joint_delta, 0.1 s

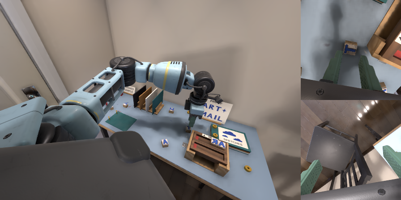R joints 158 43 -89 109 -53 106 -108, 388 -190 324, 0 0 -100, 0 100 0, 110. L joints 130 49 -102 97 -84 85 -1, 538 277 71, 1 0 -100, -75 -66 0, 30. Torso joints 375. Base. Head 57 35. Camera 173 75 455, 44 69 -57, 84 -54 0

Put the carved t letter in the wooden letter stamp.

L490502497500491491507500 B500500500 E499500
